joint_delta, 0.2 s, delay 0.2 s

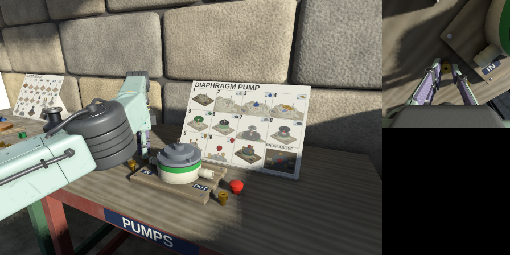R joints 29 103 -89 66 -78 96 -98, 851 55 40, -1 0 -100, -70 -72 1, 23. Torso joints 560. Base. Camera 322 -442 372, 82 47 -33, 49 -87 -1

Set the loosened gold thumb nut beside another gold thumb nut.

R502498502501501497500515 B500500500
